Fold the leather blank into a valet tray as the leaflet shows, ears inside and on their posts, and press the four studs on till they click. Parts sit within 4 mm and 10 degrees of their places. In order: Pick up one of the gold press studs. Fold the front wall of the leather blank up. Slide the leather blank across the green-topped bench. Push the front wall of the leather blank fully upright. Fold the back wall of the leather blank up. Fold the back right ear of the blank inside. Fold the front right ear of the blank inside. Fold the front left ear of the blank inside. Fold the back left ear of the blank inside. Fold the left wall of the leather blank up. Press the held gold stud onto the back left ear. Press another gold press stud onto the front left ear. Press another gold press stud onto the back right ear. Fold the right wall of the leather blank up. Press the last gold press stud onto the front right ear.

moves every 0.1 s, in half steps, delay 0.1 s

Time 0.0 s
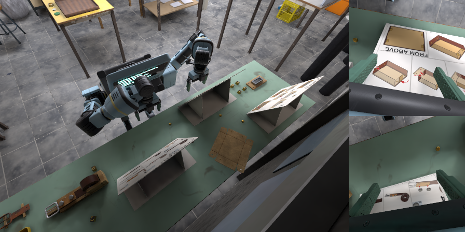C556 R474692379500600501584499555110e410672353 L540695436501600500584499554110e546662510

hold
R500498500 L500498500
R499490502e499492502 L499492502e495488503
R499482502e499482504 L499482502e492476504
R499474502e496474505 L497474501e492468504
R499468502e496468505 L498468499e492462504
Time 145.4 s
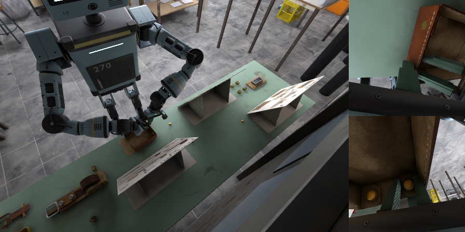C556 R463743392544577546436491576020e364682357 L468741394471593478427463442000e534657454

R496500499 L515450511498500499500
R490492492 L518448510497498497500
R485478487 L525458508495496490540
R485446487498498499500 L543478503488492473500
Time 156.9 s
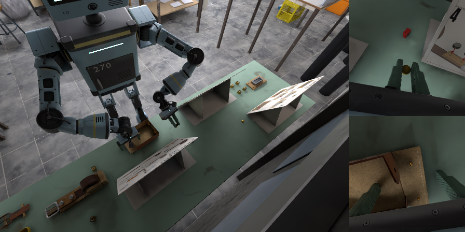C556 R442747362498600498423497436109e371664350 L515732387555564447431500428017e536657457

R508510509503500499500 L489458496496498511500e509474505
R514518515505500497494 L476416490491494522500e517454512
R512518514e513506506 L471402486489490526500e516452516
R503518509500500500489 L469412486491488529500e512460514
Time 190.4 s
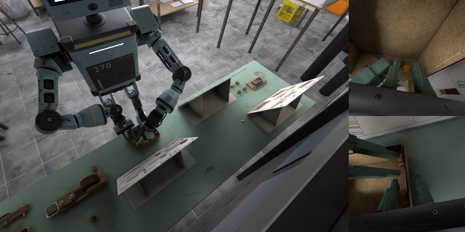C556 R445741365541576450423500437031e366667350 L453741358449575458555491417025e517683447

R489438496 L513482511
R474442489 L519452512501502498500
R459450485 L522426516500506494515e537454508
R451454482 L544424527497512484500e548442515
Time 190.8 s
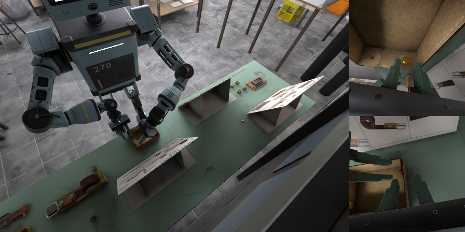C556 R440727363541577450423500436031e361658346 L457733360449575458554490416025e521680449

R453460483 L565434540494520473500e550438527
R471478491 L578442546492524466500
R490494497 L579444547493526462500
L581446547495528463500
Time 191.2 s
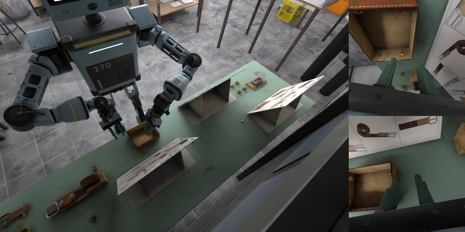C556 R432720360541577450423500436031e350651345 L471718369461583461538475411040e531666455

R500502500 L582442545495528463500
L582442545495528463500
L583442548497530463500
L583444548501530465500e523442545
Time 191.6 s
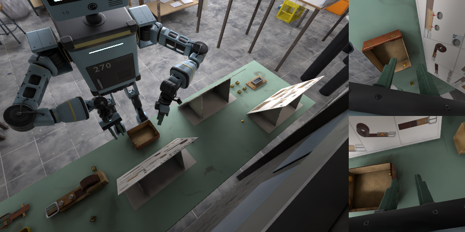C556 R432720360541577450423500436031e350651345 L489705379477590464510465407040e539654464

L584442546503530465500
L584440546503530463500
L581442547505532464500
L581440547507532465500
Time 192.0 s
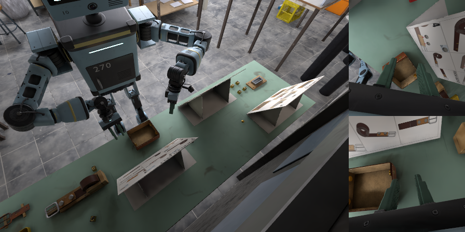C556 R432720360541577450423500436031e350651345 L507692390495595468480468408040e544642474

L584440546509530467500
L584440546510530468500
L584440546511532466500
L584438546513532466500e501468542
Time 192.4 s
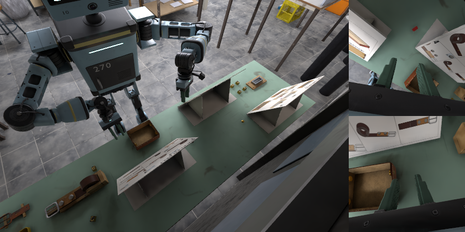C556 R432720360541577450423500436031e350651345 L525678400512596474452482414040e545635485

L577442542512528468500
L548464526508516482500
L516490509502506494500
hold
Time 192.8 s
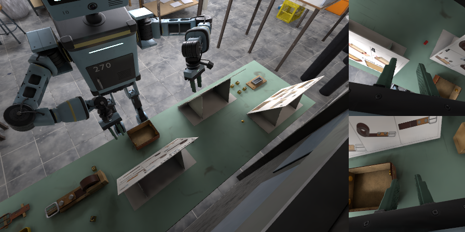C556 R432720360541577450423500436031e350651345 L538668408525594477437498423040e545630492

hold
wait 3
R503498499 L498502499
hold
R500500500 L498500499
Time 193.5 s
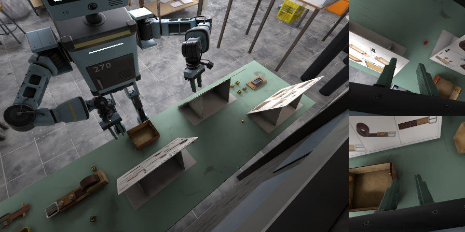C556 R432720360541577450423500436031e350651345 L537669407525594477436498423040e545630493

hold
hold
B501501499
B502504494
B504509488
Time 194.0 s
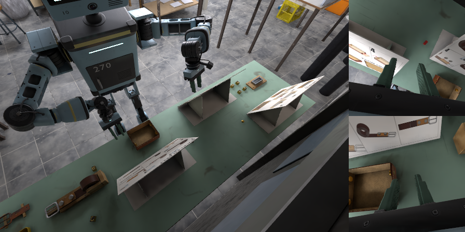C556 R432720360541577450423500437031e350651345 L537668407525594477436498423040e546630492

B507515482
B509519476
B511523471
B512527466
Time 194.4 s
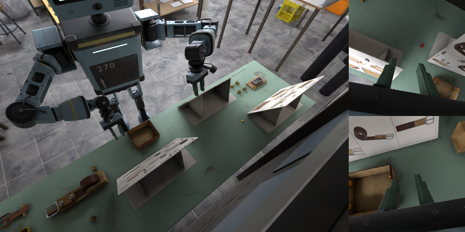C556 R433720359538577448419500442031e350651348 L541669400523594475432498427040e553630486

B514530462
B515532459
B517534457
B517535455
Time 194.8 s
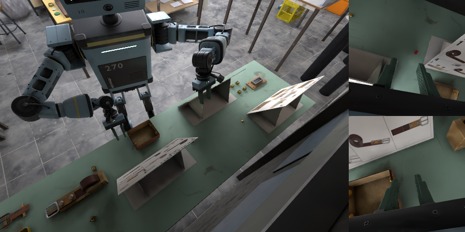C556 R436720357531577444413500452031e352651357 L547668385520594473423498436040e569630470

B518536454
B518536453
B517535454
B516534457
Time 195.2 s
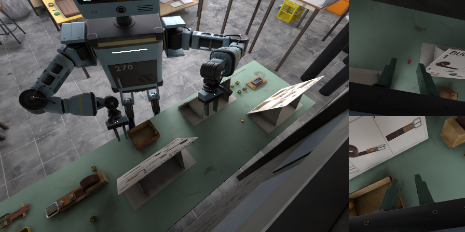C556 R438720355523577440407500464031e355651366 L552669367516594470415498447040e586630448

L497500501501500498500 B515532459
B514529462
B513526466
B511523471
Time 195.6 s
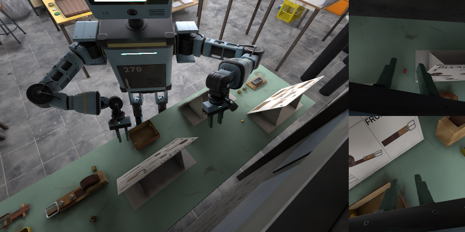C556 R440720353515577438403500476031e358651374 L555669351513594469409498458040e598630426

B508519477
B506514482
L499498502 B504509488
B502504494
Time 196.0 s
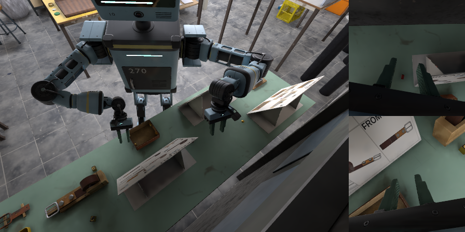C556 R441720352511577437402500483031e361651379 L555669342511594468407498464040e604630412

hold
hold
hold
hold
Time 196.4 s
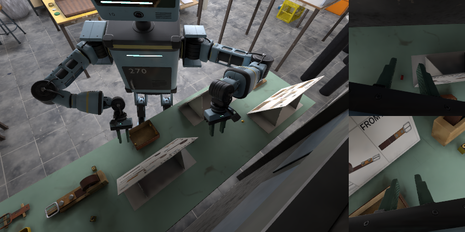C556 R440720351511577437401500483031e361651379 L555668341511594468406498465040e604630411

hold
hold
hold
L530524524505476497500
L559550551512454495500
